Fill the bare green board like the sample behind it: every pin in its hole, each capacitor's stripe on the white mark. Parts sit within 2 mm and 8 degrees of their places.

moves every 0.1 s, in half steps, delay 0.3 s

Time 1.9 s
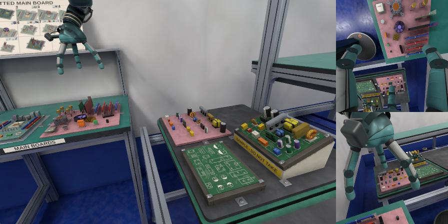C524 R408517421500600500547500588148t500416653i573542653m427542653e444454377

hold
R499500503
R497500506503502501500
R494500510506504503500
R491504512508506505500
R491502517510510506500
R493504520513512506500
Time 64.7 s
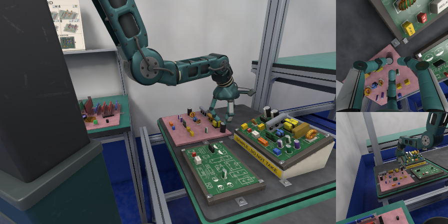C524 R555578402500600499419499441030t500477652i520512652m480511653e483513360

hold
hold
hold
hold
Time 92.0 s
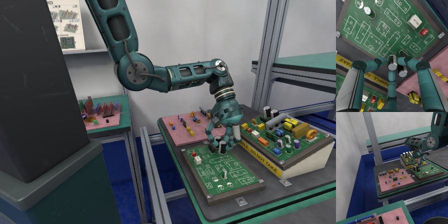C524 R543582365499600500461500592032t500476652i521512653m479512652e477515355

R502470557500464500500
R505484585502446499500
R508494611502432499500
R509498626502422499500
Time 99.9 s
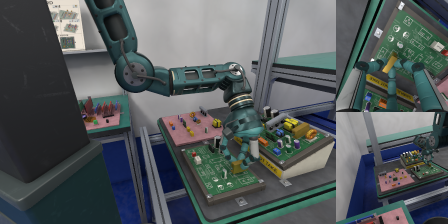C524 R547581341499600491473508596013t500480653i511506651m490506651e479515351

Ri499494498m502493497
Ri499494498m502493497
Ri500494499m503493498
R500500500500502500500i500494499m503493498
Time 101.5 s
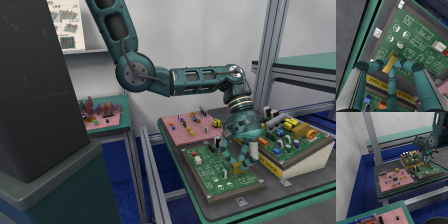C524 R547583341499600491474508596013t500480653i511506651m490506651e479515351

Ri499494499m503493497
Ri499494498m503493497
R500504500i499494498m503493497
R500506500t500509496i499496499m502495498
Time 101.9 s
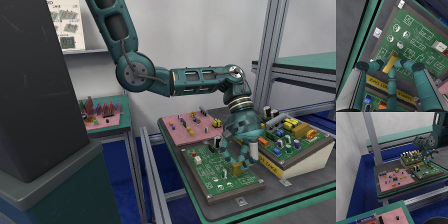C524 R547583341499600491474508596013t500480652i511507651m490506651e479515351

R500504500t500503499i500498500m501498499
Rt500499500i501500500m499500500
Rt500499500i501501500m499501500
Rt500499500i502501500m498501500
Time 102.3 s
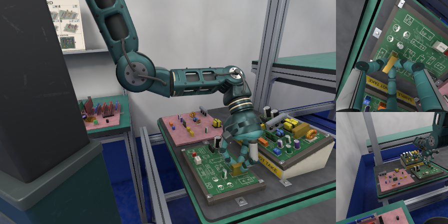C524 R547584341499600491474508596014t500480653i511507651m489506651e479515351

Rt500498499i503502500m497501500
Rt500495499i507504500m493504500
Rt500495499i507504501m491505500
Rt500498500i506504501m492504501
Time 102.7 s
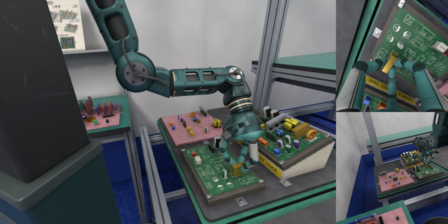C524 R547584341499600491474508596017t500478653i513507651m488507651e479515351

Rt500501500i504502501
hold
hold
R500494500
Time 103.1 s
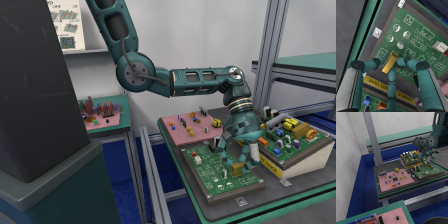C524 R547584341499600491474508596032t500473652i520511651m480512652e479515351

R498484501
R495468507502500499500
R490458521t500502500i499499500m502499500
R480458544502500499500t500504500i497498500m504498500
R468468568503500501500t500504500
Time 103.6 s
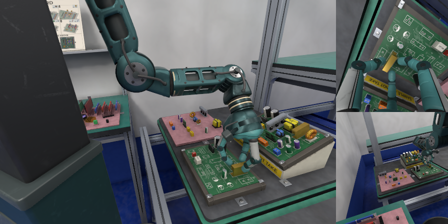C524 R547582341499600491474508596033t500475652i521512652m479512652e479515351

R455482593504500500500t500504500i497498500m503498500
R450494609504500500500t500501500i499499500m502499499
R447502615504502500500t500504498i494497498m507496497
R448506617507502501500t500499500i501500500m501500500
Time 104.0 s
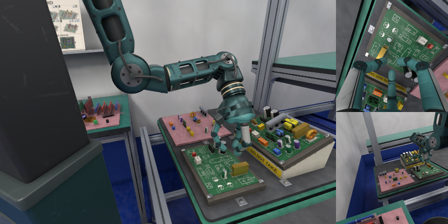C524 R542574350499600492474507596027t500478652i519511652m481511652e475516352

R448520617507500501500t500503499i497498499m503498499
R449534612507500501500t500505499i495497498m505497498
R456542594t500507497i491495496m508495496
R466544574505502502500t500498502i502501502m497502502
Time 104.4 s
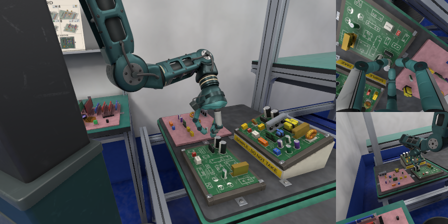C524 R531574374500600496475504597019t500481651i515509651m486508651e473516356

R480534549i505503503
R490520523
R497512508
R501508502
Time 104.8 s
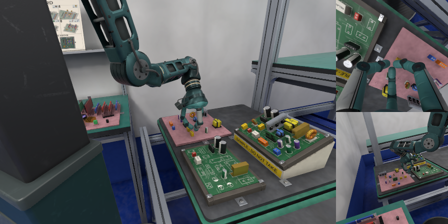C524 R522582395500600498475502597009t500486650i510506649m490506649e474515363

hold
hold
R500500500
hold
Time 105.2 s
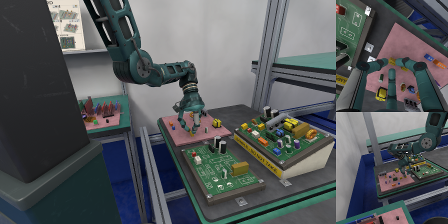C524 R521585398500600500475500597021t500481653i516509652m484509652e475514365

hold
R500504500500498500500
R501510502500496500500
R501516502
R501518502
R500514500
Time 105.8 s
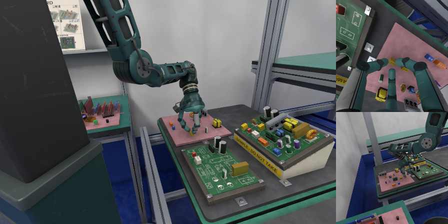C524 R521585398500600500475500597021t500481653i516509652m484509652e475514365

R500508500
R500504500
hold
hold
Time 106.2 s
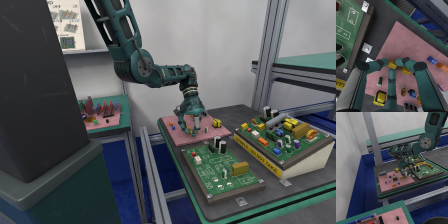C524 R521589398500600500474500596021t500481653i516509652m484509652e476514366

Rt500504499i498499500m502499500
Rt500506499i496498500m504498500
Rt500506500
Rt500504500i496498500m504497500
Rt500499500i500500499m505497500
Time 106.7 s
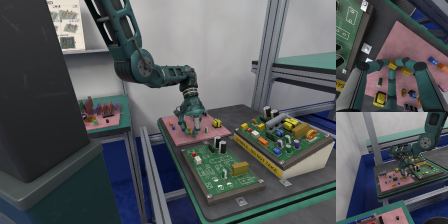C524 R521589398500600500474500596020t500482653i516509652m484509652e476514366

Rt500503498i496498498m504498498
Rt500507496i492495495m507496495
hold
Ri492495496
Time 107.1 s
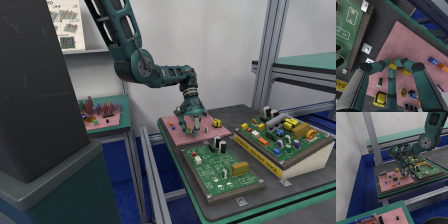C524 R521589398500600500474500596013t500486653i514508653m487507653e476514366

R500496500t500505498
R500492500
R500488500m507496497
R500486500
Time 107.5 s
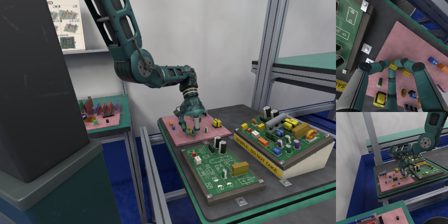C524 R521589398500600500474500596011t500487652i513507652m488507652e476514366

R500490500t500506497i492495496m507496496
Ri492495496m508495496
Ri492495496
Ri492495496
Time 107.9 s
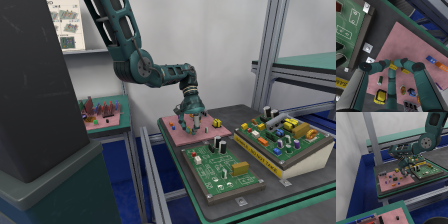C524 R521587398500600500474500596011t500487652i513507652m488507652e475514366

R500498500t500506497i491494495m508495495
R499492498502506499500t500507497
R500484496504514495500i491494495m509495495
R501474488517534485500i491494495
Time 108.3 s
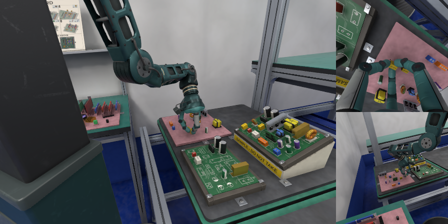C524 R521587398500600500474500596011t500487652i513507652m488507652e475514366

R499468480530556475500
R500476473539576475500i490494495
R502490470542590481500
R504498469539596493500i490493495m510494495
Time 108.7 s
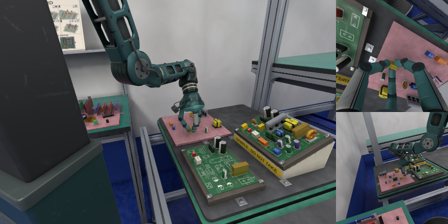C524 R521583397505600505486496599011t500487652i513507652m488507652e473515362

R505500470537596506500i490493495
R506500472534594514500
R505502470532594519500
R505500470532594524500
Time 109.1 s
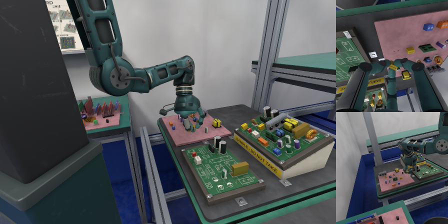C524 R522580391528593522544467584011t500487652i513507652m488507652e464517350

R505500470530592527500
R506500472526592529500
R506500472521594532500
R506500472517596536500
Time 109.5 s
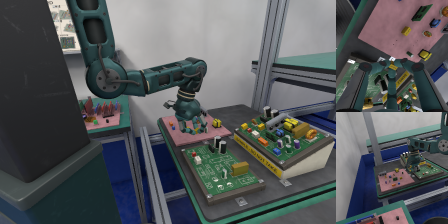C524 R523580385532592524589462526011t500487652i513507652m489507652e461517348

R509498473512598541500
R508498471507598544500
R508500471504600543500
R508500471503600537500i490493494
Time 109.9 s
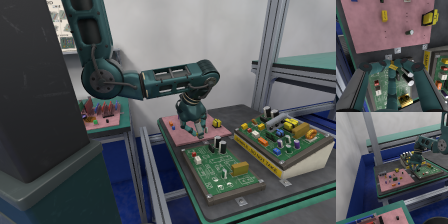C524 R524580379525595518588485456011t500487652i513507652m489507652e461517348

R505500470501600529500i490493494
R503500471502602521500i490493494
R503500471501602515500i490493494
R503500471502602513500i490493494
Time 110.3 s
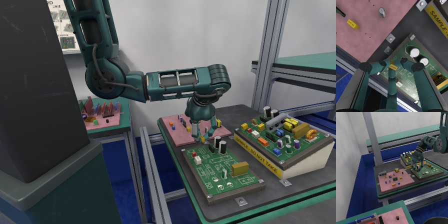C524 R526580373506599511536509407011t500487652i513507652m489507652e463517348

R504500469504602512500i490493494
R505502470504600512500i491493494
R504504473501596511500i491493494
R503510476501584511500i491493494
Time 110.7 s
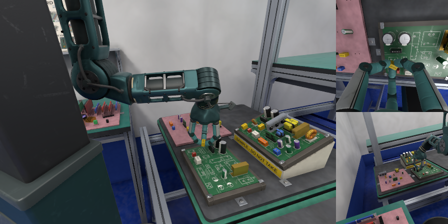C524 R526580367500599511462510408011t500487652i512507652m489507652e454517348

R503516480502570508500i491493495
R503518487500544504500i491493495
R502514495501522502500i491493495
R499510498i491493495
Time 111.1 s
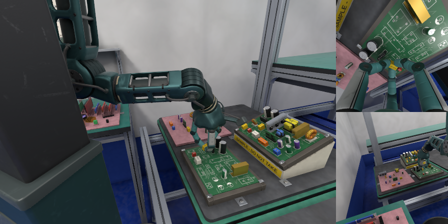C524 R527581361500599514411506455011t500487652i512507652m489507652e446516348

R498508501498502501500i491493495
Ri491492495
R500502500i491492495
Ri491492495
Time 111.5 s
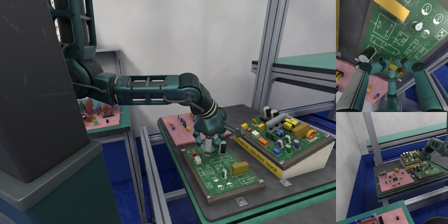C524 R528584359501599515403504475011t500487652i513507652m489507652e445516348

Ri491492494m510494494
Ri491492494
Ri491492494
Ri491492495
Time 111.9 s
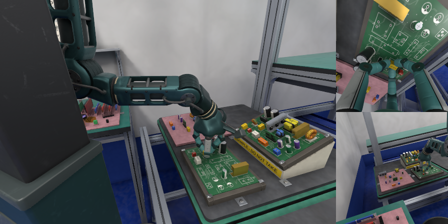C524 R528585359500599514403504475011t500487652i513507652m489507652e445516348

Ri491492495
Ri491492495
R500502500503502496500i491492495
R498502501504502494500i491492495
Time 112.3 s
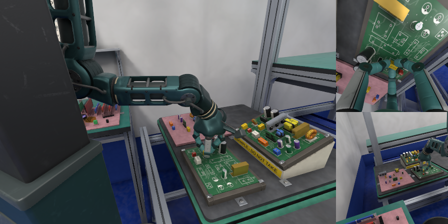C524 R528585359501599514403504475011t500487652i512507652m489507652e445516348

R497504499502500495500i491492495
R500504500i491492494
R500506500502500499500i491492494
R501508502i491492494
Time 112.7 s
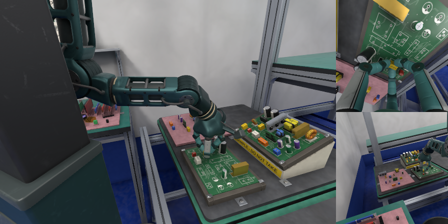C524 R528585359503599515403506476011t500487652i513507652m489507652e444516348

Ri491492495
Ri491492495
Ri491492495
Ri491492494
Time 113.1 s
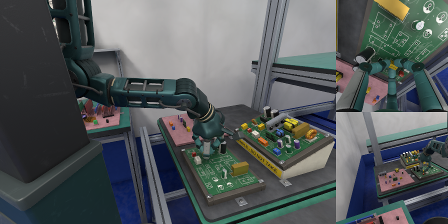C524 R528586359504599516403508476011t500487652i512507652m489507652e444516348

Ri491492494
Ri491492494
R500502500t500506497i493494496m507496496
Rt500502499i498498499m503499499
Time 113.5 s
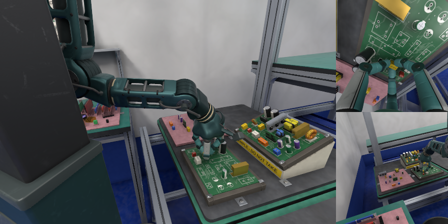C524 R528586359504599516403508476011t500487652i513507652m489507652e444516348

Rt500499500i501500500m499500500
Rt500499500i501501500
Rt500498500i502501500m499501500
Rt500498500i502501500m498501500
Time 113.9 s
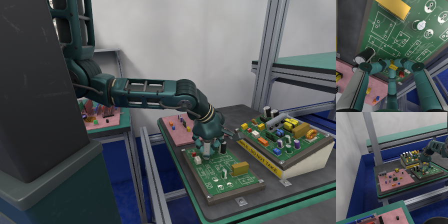C524 R528587359504599516403508476011t500487652i513507652m488507652e444516348

Rt500497500i503502500m497502500
Ri502501500
Rt500497500m498501500
hold
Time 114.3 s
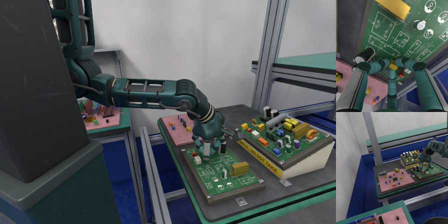C524 R528587359504599516403508476016t500484652i515509652m486508652e444516348

Rm499501500
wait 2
R500492500t500499500i501501500m499501500
R499482503
R499466512498496501500
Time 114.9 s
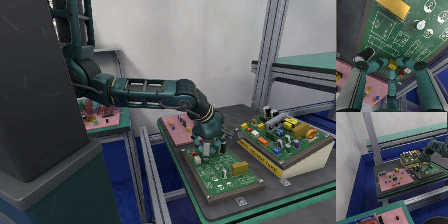C524 R528587359504599516403508476022t500481652i517510652m483510652e444516348

R499454525497490499500
R500458556496480497500
R498470589494468496500
R499484615494458496500
